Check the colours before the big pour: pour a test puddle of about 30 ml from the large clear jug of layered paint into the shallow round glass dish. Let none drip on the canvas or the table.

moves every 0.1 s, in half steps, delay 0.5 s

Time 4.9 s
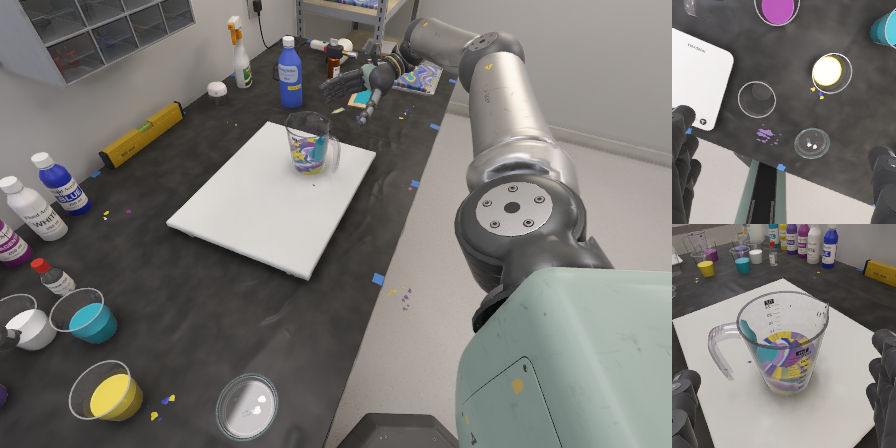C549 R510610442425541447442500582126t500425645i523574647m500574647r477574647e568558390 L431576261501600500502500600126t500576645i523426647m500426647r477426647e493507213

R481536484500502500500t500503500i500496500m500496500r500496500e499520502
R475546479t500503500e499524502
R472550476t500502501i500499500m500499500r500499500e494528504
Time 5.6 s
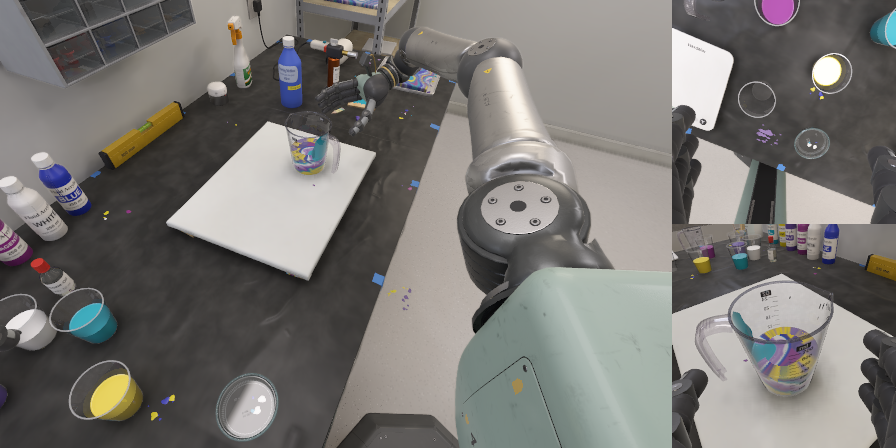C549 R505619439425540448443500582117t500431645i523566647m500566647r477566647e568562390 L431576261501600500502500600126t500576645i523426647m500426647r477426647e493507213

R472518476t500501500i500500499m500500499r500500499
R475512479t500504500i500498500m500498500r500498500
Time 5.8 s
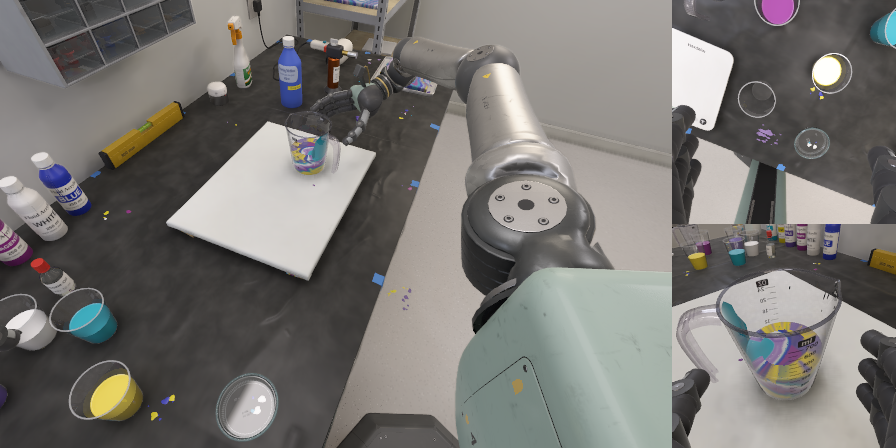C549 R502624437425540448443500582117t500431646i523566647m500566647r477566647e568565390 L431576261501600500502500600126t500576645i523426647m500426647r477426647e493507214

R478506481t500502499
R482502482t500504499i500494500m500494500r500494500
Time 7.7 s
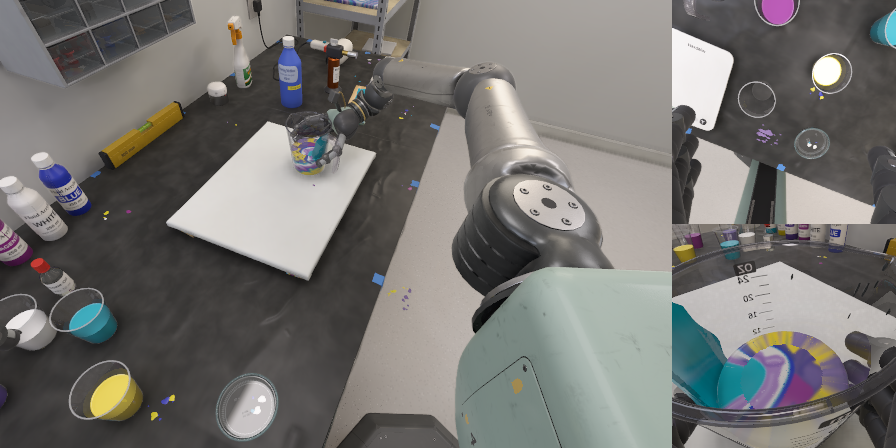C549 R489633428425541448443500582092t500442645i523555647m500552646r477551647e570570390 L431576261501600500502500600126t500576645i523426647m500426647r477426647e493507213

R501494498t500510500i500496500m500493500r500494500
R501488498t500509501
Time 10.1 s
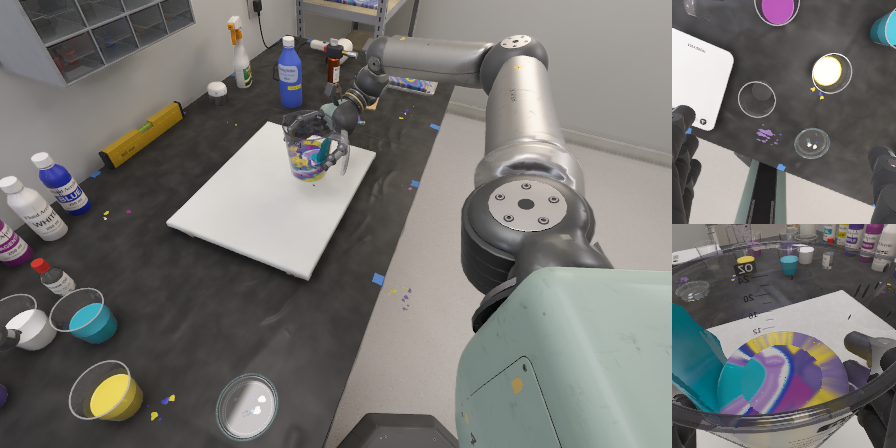C549 R491619401443541429422500563090t500444645i523553646m500551646r477550646e578558388 L431576261501600500502500600126t500576645i523426647m500426647r477426647e493507213

R505498405499472502500
R503500404500472500500
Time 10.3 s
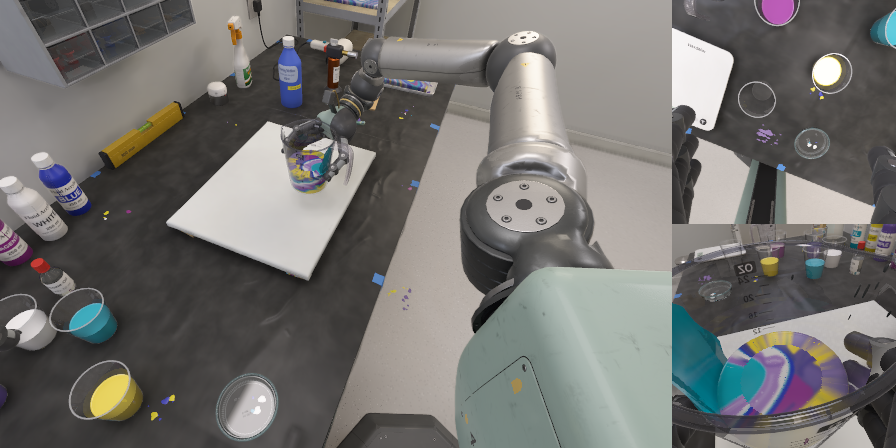C549 R492618391450541424416500555090t500444645i523553646m500551646r477550646e579556387 L431576261501600500502500600126t500576645i523426647m500426647r477426647e493507213

R504502402499474497500
R506504403499474497500
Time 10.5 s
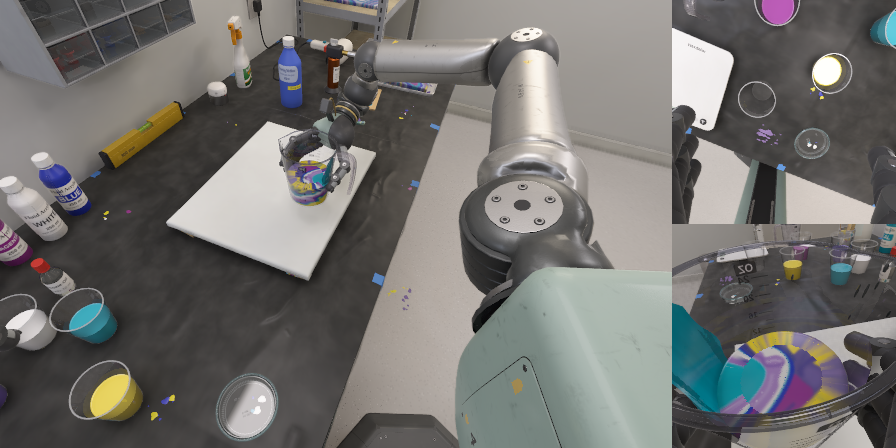C549 R492618378461541418410500543090t500444645i523553646m500551646r477550646e579555387 L431576261501600500502500600126t500576645i523426647m500426647r477426647e493507214

R506504403501474494500
R506506403501476489500
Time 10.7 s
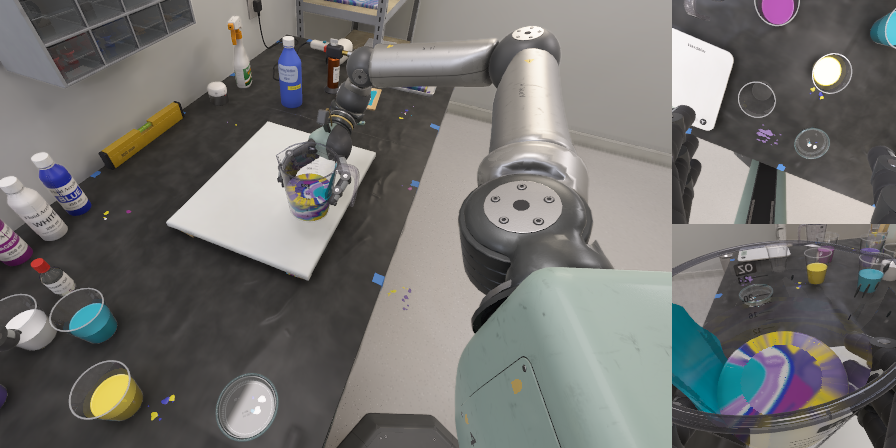C549 R493618370467541415407500536090t500444645i523553646m500551646r477550646e579555387 L431576261501600500502500600126t500576645i523426647m500426647r477426647e493507214

R506508403502476487500
R505508405502478486500
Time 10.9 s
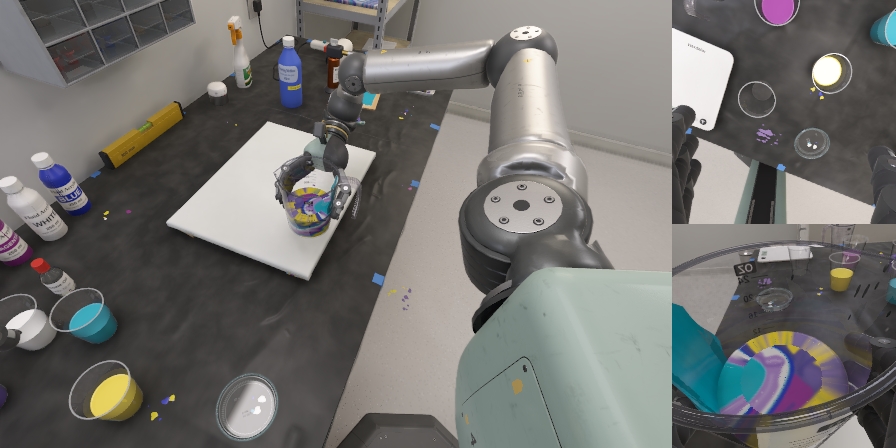C549 R493619360476541412404501526090t500444645i523553646m500551646r477550646e577556387 L431576261501600500502500600126t500576645i523426647m500426647r477426647e493507214

R504510407503478484500
R505512410504480482500
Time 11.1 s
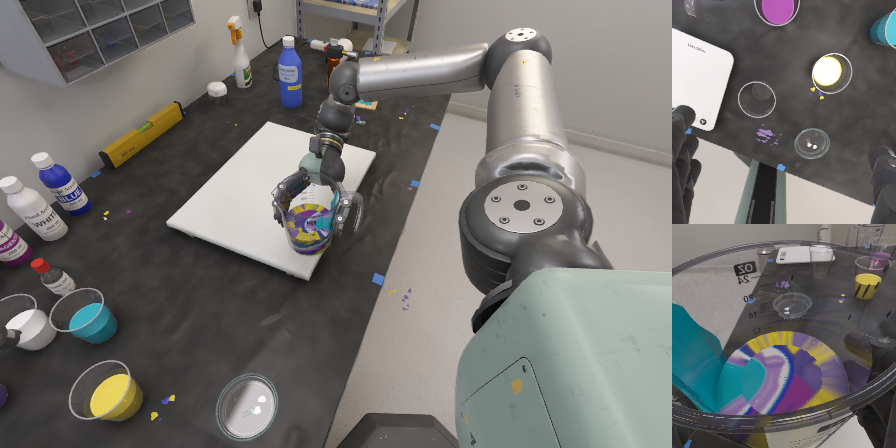C549 R494619349486541410401503517090t500444645i523553646m500551646r477550646e575556388 L431576261501600500502500600126t500576645i523426647m500426647r477426647e493507214

R505514410506482478500
R505516414509484476500
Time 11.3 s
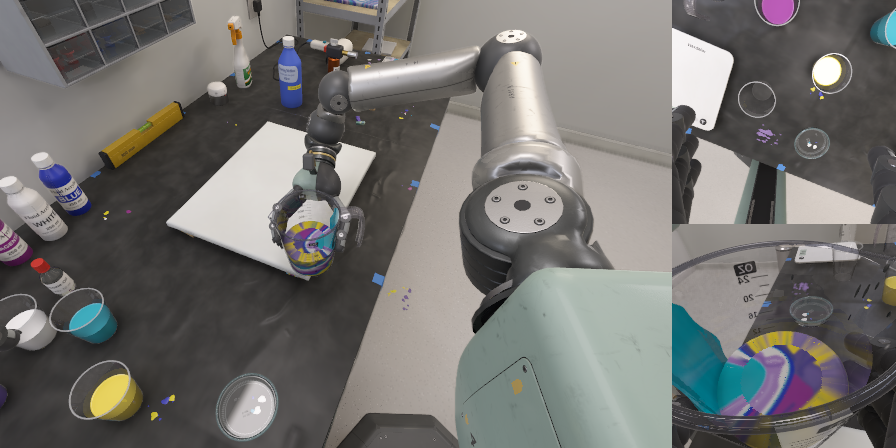C549 R495621339496542409401507508090t500444645i523553646m500551646r477550646e571558389 L431576261501600500502500600126t500576645i523426647m500426647r477426647e493507214

R505516418510486474500
R506518423510488474500
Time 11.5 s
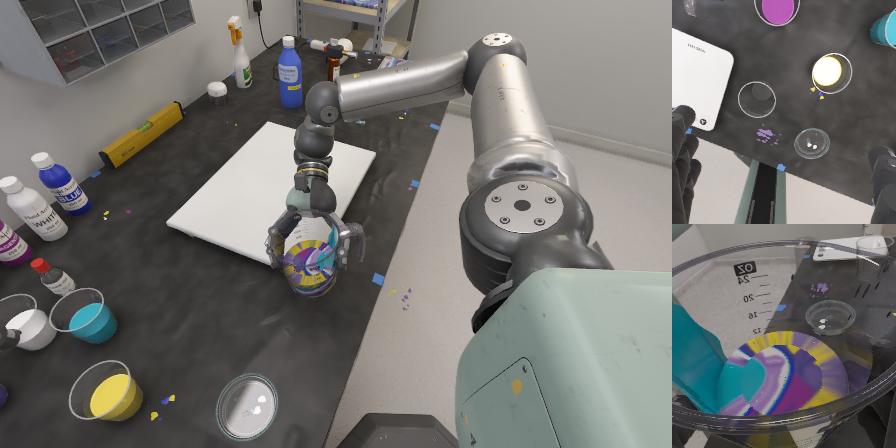C549 R495622329506543410401513499090t500444645i523553646m500551646r477550646e566560391 L431576261501600500502500600126t500576645i523426647m500426647r477426647e493507214

R505518429512492470500
R504518440515496469500
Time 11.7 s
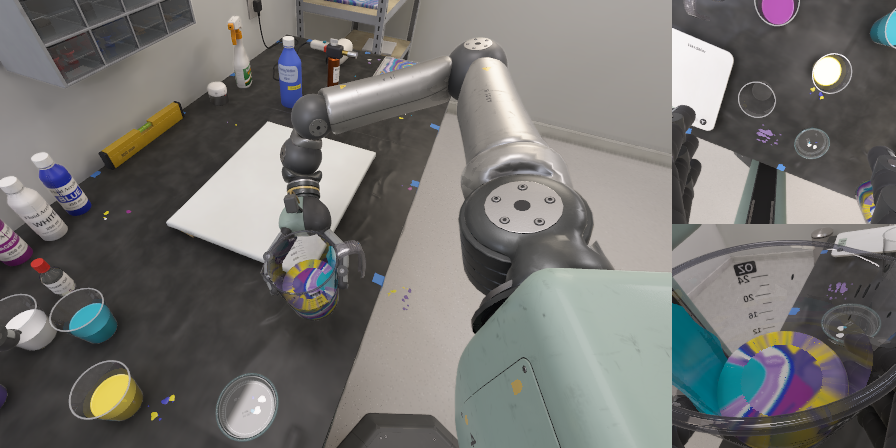C549 R496624319516544412403522493090t500444645i523553646m500551646r477550646e559563391 L431576261501600500502500600126t500576645i523426647m500426647r477426647e493507214

R504518455514498471500
R504516464513500473500
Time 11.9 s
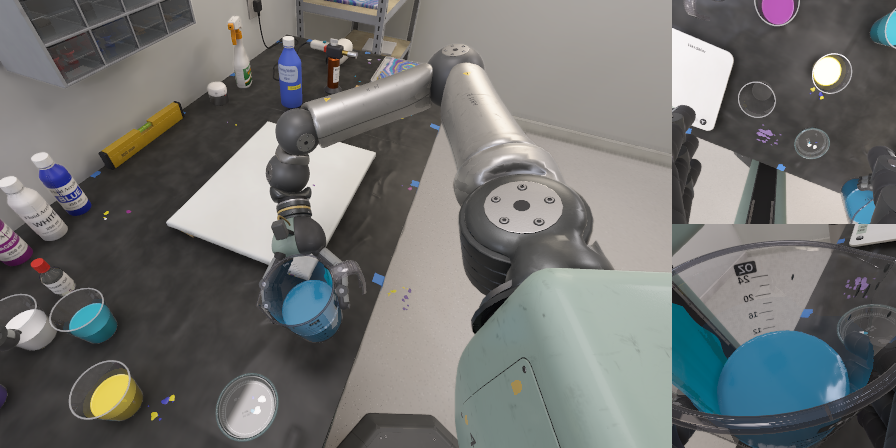C549 R497626310526545415406532488090t500444645i523553646m500551646r477550646e550566392 L431576261501600500502500600126t500576645i523426647m500426647r477426647e493507214

R504512478512500475500
R502510486510500478500
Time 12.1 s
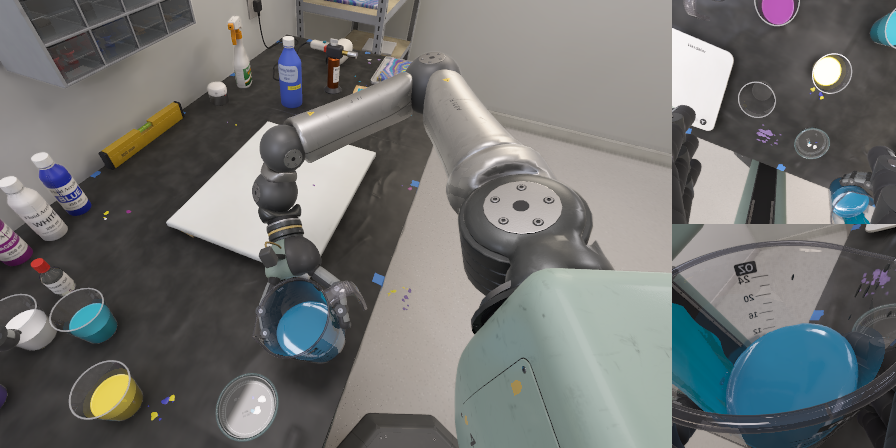C549 R497629302534546418411543487090t500444645i523553646m500551646r477550646e541570391 L431576261501600500502500600126t500576645i523426647m500426647r477426647e493507214

R502508492509500482500
R503504495506500487500
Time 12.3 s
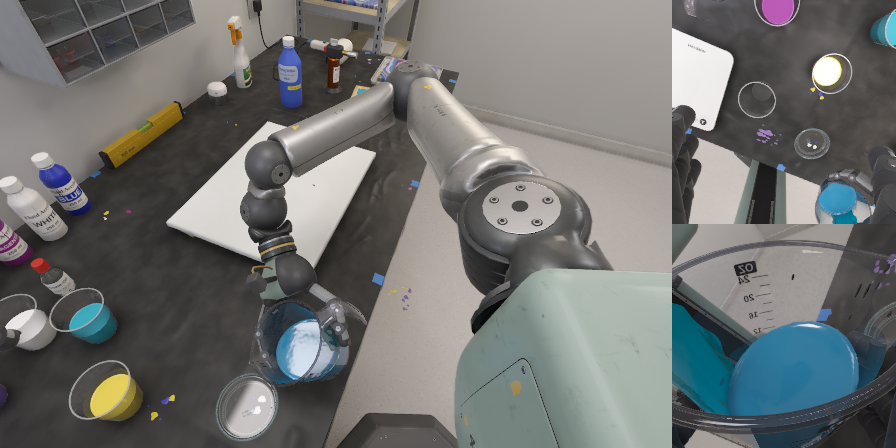C549 R498632296541546421418556489090t500444645i523553646m500551646r477550646e534573390 L431576261501600500502500600126t500576645i523426647m500426647r477426647e493507214

R502500496503500493500
R502500496503500495500
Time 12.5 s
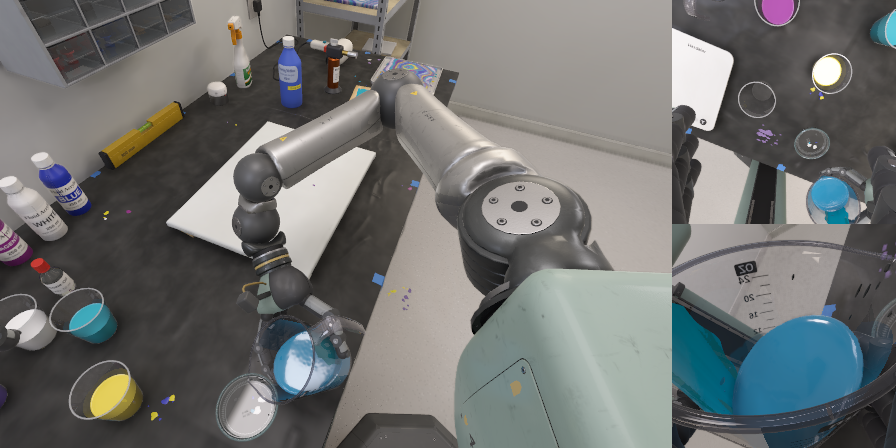C549 R498633295545545423422562491090t500444645i523554646m500552646r477550646e530575388 L431576261501600500502500600126t500576645i523426647m500426647r477426647e493507214

R503498499
hold
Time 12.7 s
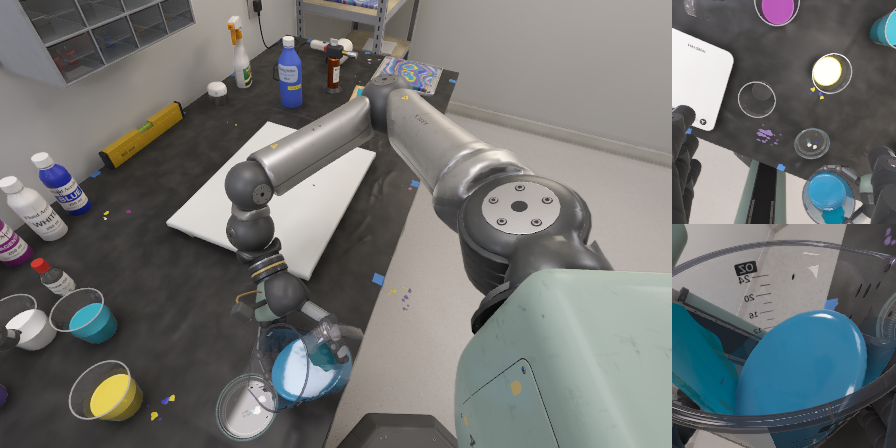C549 R498634294548544424427568493090t500444645i523554646m500552646r477550646e526577387 L431576261501600500502500600126t500576645i523426647m500426647r477426647e493507214

hold
hold
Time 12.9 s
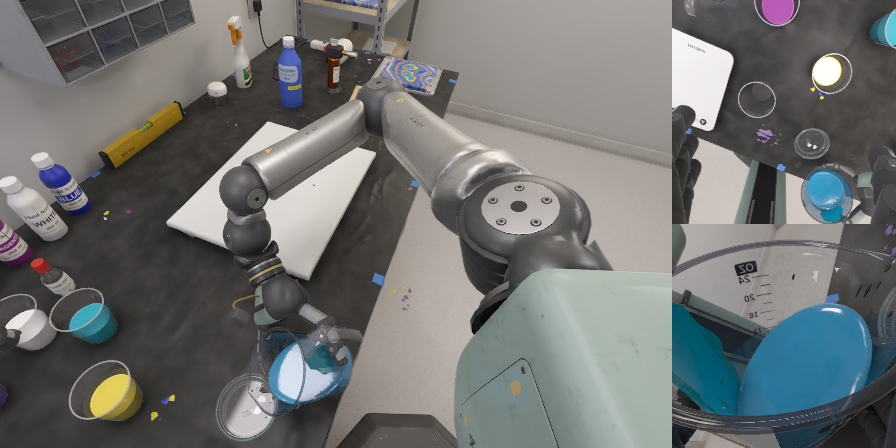C549 R498635294550544425429570494090t500444645i523554646m500552646r477550646e525577386 L431576261501600500502500600126t500576645i523426647m500426647r477426647e493507214

hold
hold
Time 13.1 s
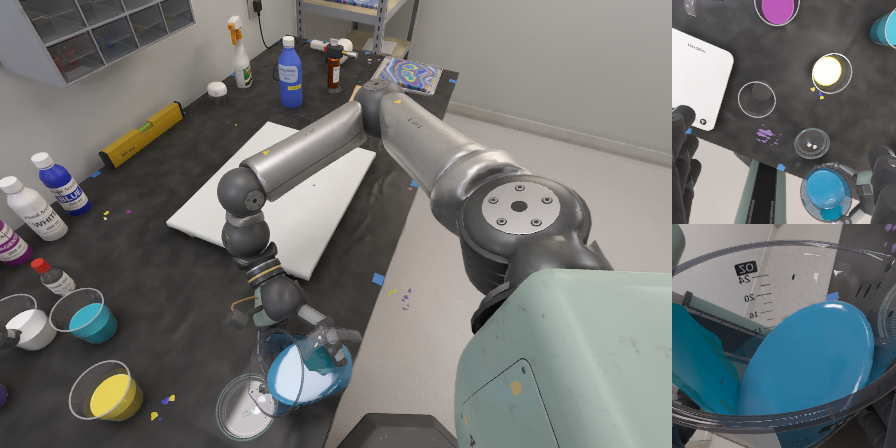C549 R498635294550544425430571494090t500444645i523554646m500552646r477550646e524578386 L431576261501600500502500600126t500576645i523426647m500426647r477426647e493507214

hold
hold
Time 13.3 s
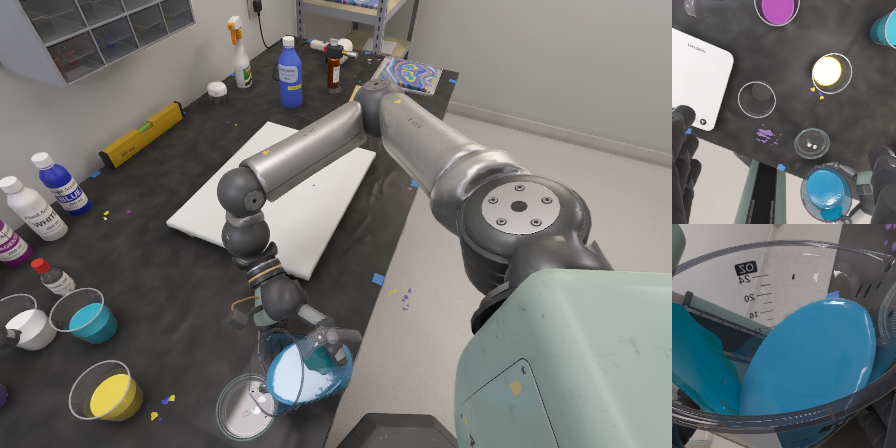C549 R498635294550544425430571494090t500444645i523554646m500552646r477550646e525578386 L431576261501600500502500600126t500576645i523426647m500426647r477426647e493507214

hold
hold
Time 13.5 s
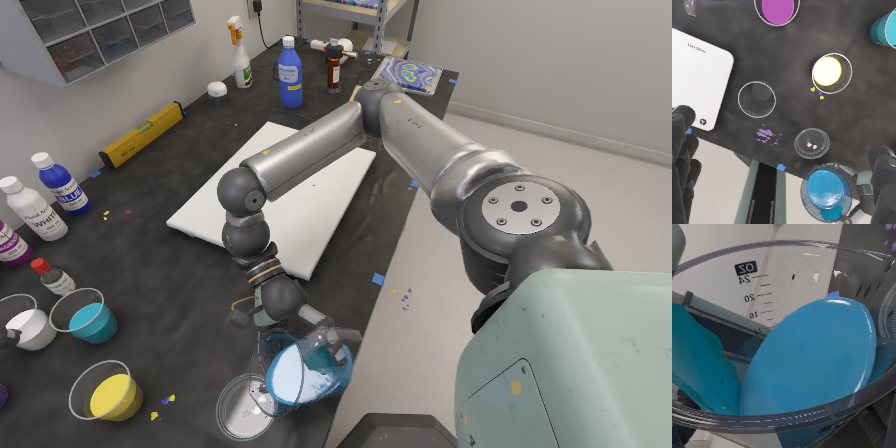C549 R498635294550544425430571494090t500444645i523554646m500552646r477550646e525578386 L431576261501600500502500600126t500576645i523426647m500426647r477426647e493507214

hold
R501498498503500495500
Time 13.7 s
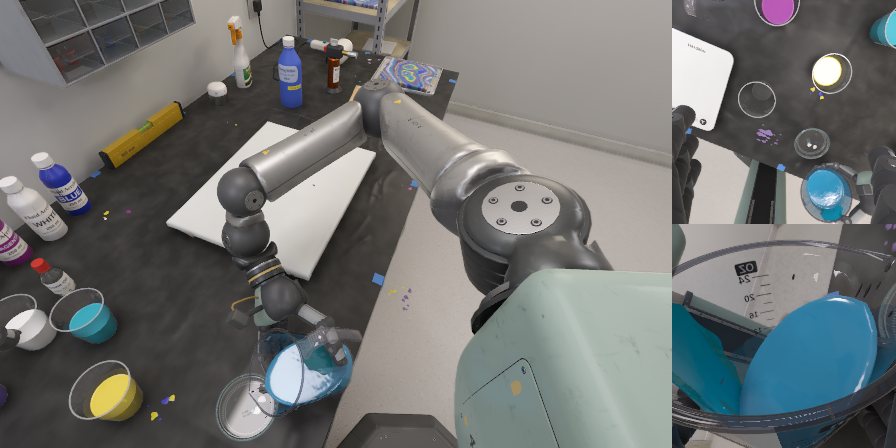C549 R498635294550544425430571494090t500444645i523554646m500552646r477550646e525578386 L431576261501600500502500600126t500576645i523426647m500426647r477426647e493507214

R498498499505500489500
R497498501507500486500
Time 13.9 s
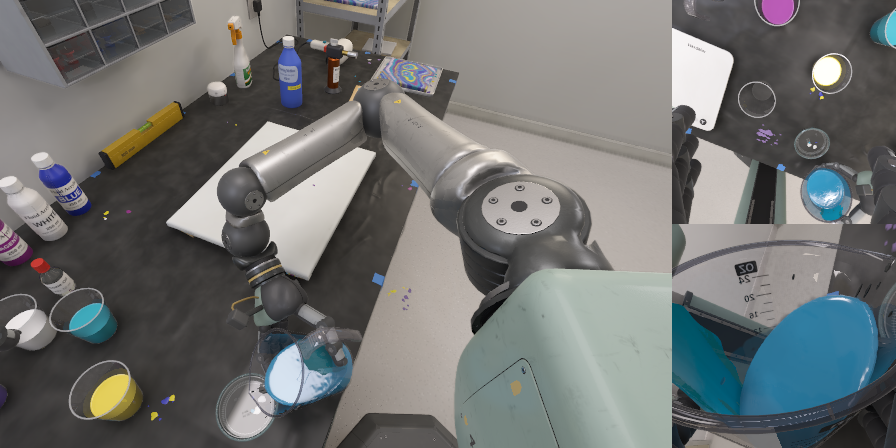C549 R498635294550544425430571494090t500444645i523554646m500552646r477550646e525578386 L431576261501600500502500600126t500576645i523426647m500426647r477426647e493507214

R497500501507500486500
R500498500505500489500
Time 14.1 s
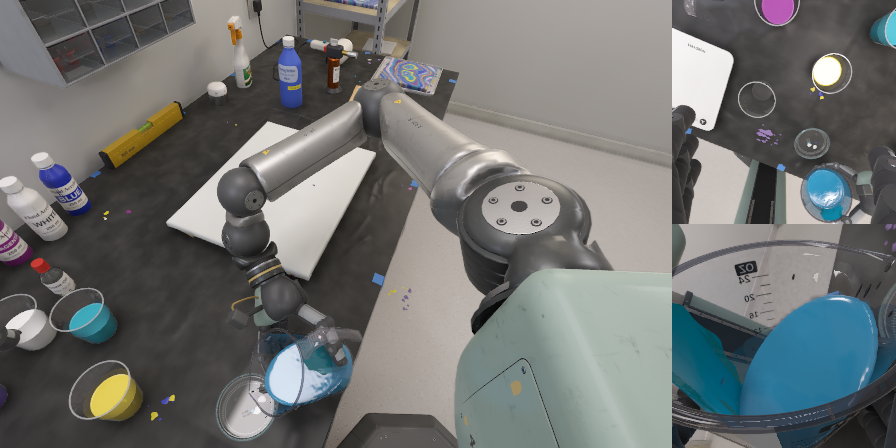C549 R498635294550544425430571494090t500444645i523554646m500552646r477550646e525578386 L431576261501600500502500600126t500576645i523426647m500426647r477426647e493507214

R501498498503500493500
R503496499503500495500
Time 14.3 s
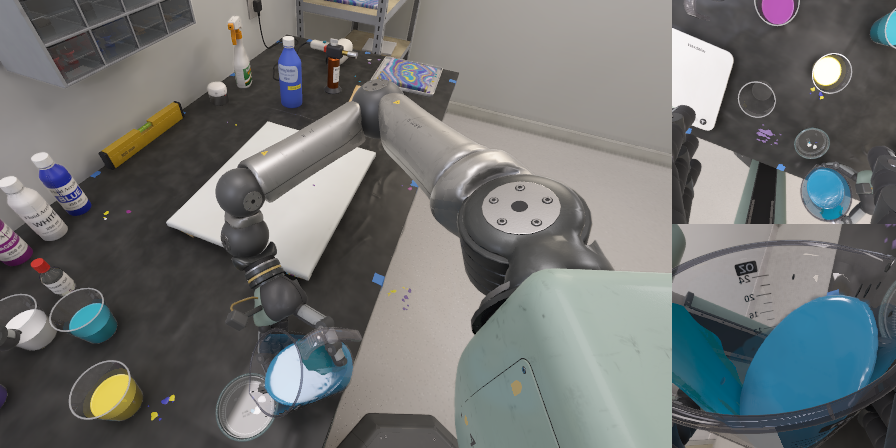C549 R498635294552543426433574495090t500444645i523554646m500552646r477550646e523578386 L431576261501600500502500600126t500576645i523426647m500426647r477426647e493507214

R504496497503500495500
R502496496504500495500
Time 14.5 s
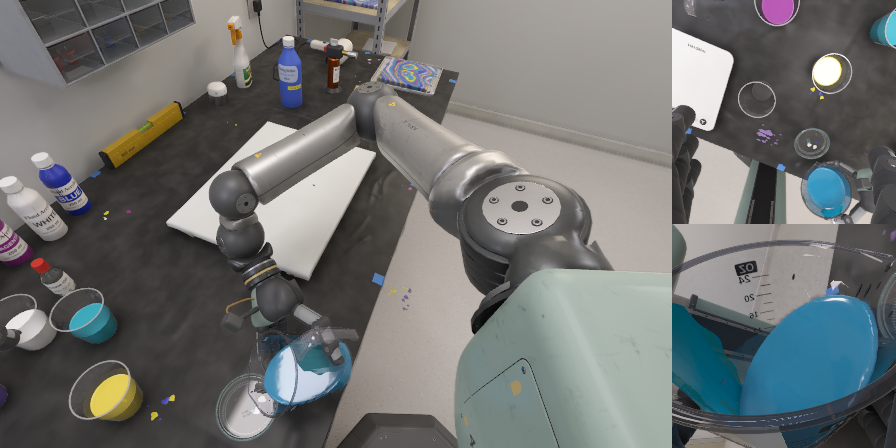C549 R497635294554542427437578497090t500444645i523554646m500552646r477550646e521579385 L431576261501600500502500600126t500576645i523426647m500426647r477426647e493507214

R501498498504500497500
R501498498502500496500e488496497
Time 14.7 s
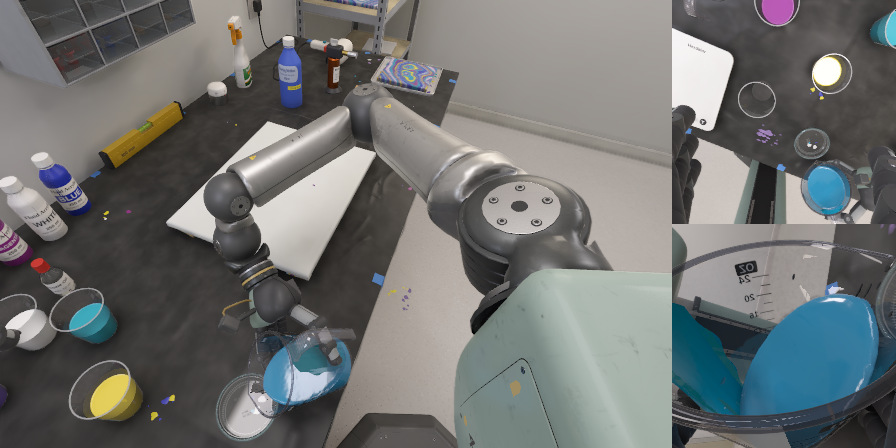C549 R497635294556541428440580499090t500445645i523554646m500552646r477550646e520579384 L431576261501600500502500600126t500576645i523426647m500426647r477426647e493507214

R501496498
hold
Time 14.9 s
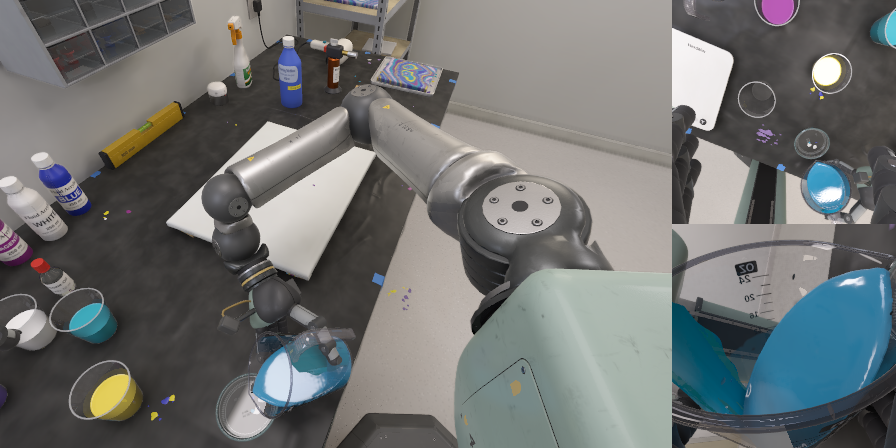C549 R497635294556541428441581499090t500445645i523554646m500552646r477550646e519580384 L431576261501600500502500600126t500576645i523426647m500426647r477426647e493507214

hold
hold
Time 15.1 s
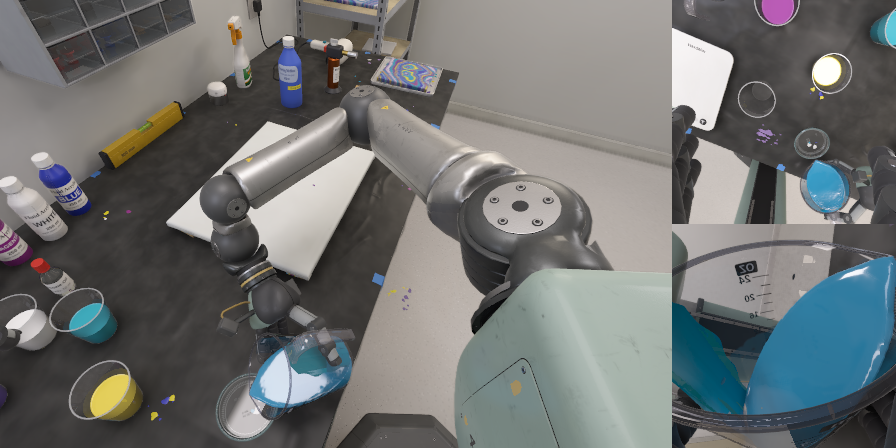C549 R497635294557541429442581500090t500445645i523554646m500552646r477550646e518580384 L431576261501600500502500600126t500576645i523426647m500426647r477426647e493507214

hold
hold
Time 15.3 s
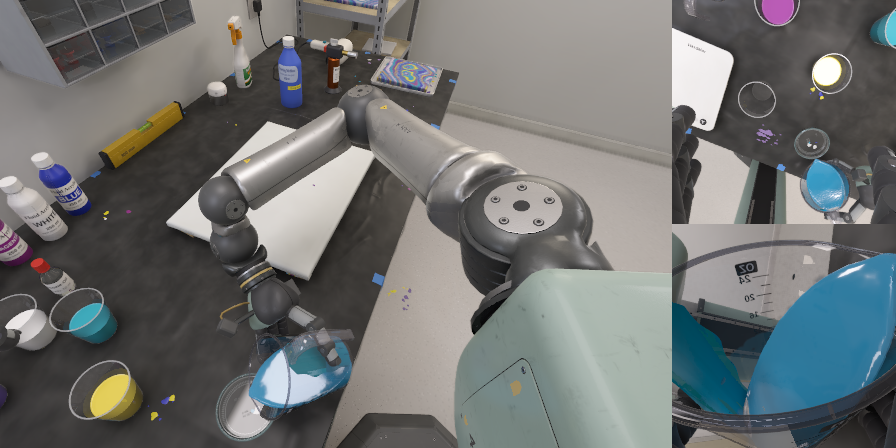C549 R497635294557540429443582501090t500445645i523554646m500552646r477550646e518579383 L431576261501600500502500600126t500576645i523426647m500426647r477426647e493507214

hold
hold
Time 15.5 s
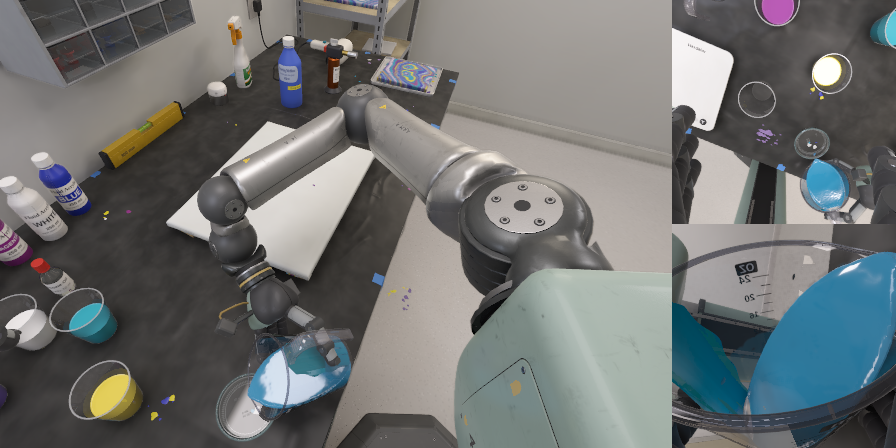C549 R497635294557540429443582501090t500445645i523554646m500552646r477550646e518579383 L431576261501600500502500600126t500576645i523426647m500426647r477426647e493507214

hold
hold
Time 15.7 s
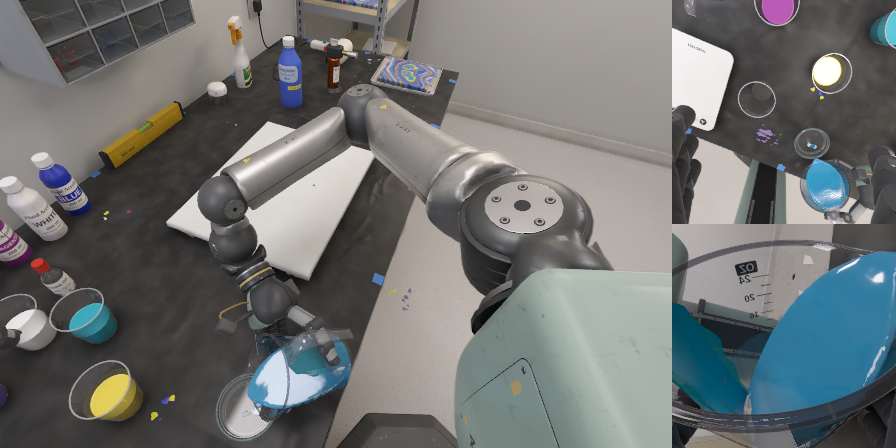C549 R497635294557540429443582501090t500445645i523554646m500552646r477550646e518579383 L431576261501600500502500600126t500576645i523426647m500426647r477426647e493507214

hold
hold
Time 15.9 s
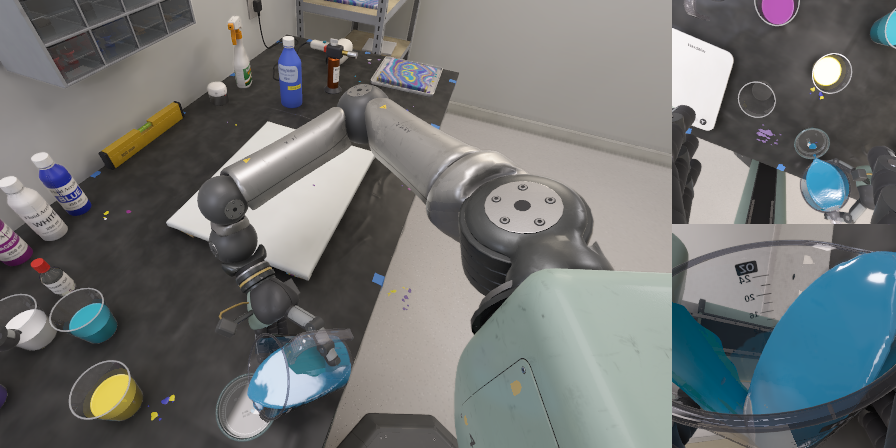C549 R497635294557540429443582501090t500445645i523554646m500552646r477550646e518579383 L431576261501600500502500600126t500576645i523426647m500426647r477426647e493507214

hold
hold
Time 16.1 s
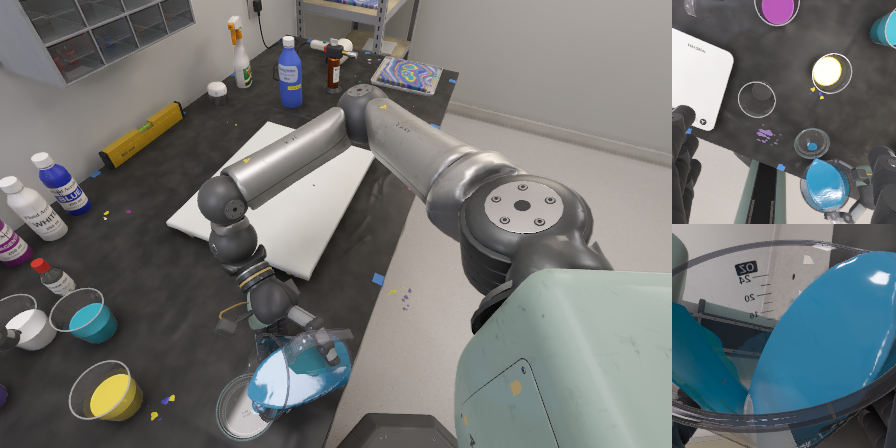C549 R497635294557540429443582501090t500445645i523554646m500552646r477550646e518579383 L431576261501600500502500600126t500576645i523426647m500426647r477426647e493507214

hold
hold
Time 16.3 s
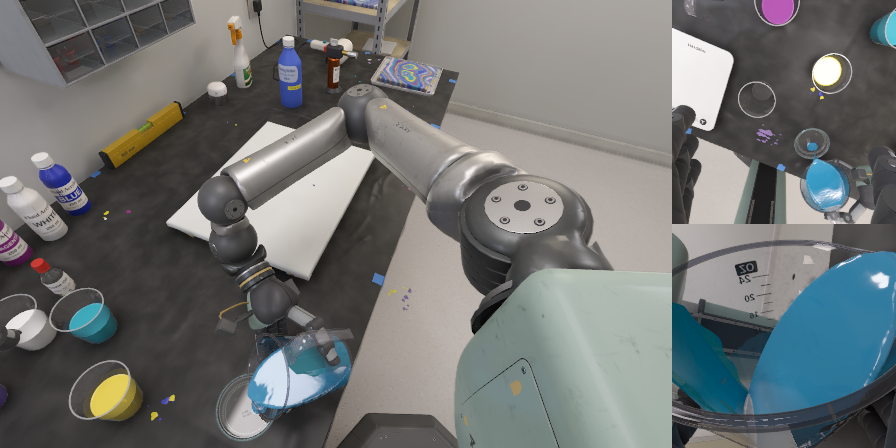C549 R497635294557540429443582501090t500445645i523554646m500552646r477550646e518579383 L431576261501600500502500600126t500576645i523426647m500426647r477426647e493507214

hold
R501496498502500496500
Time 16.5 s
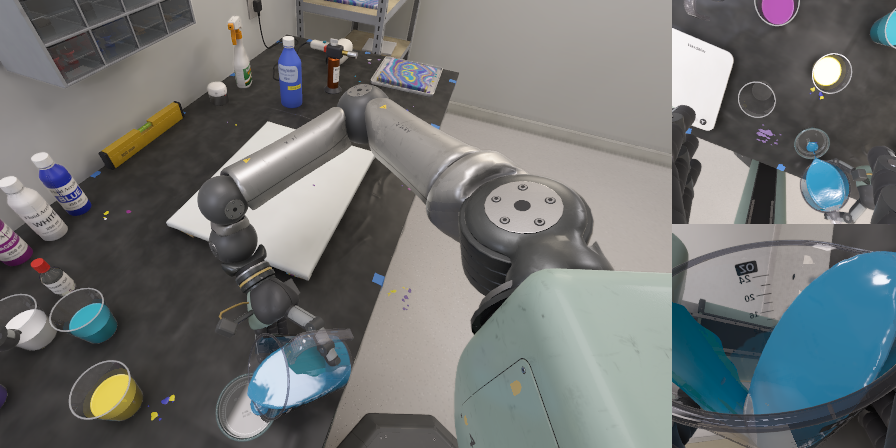C549 R497635294557540429443582501090t500445645i523554646m500552646r477550646e518579383 L431576261501600500502500600126t500576645i523426647m500426647r477426647e493507214

R501496498503500493500
R502498496503500493500
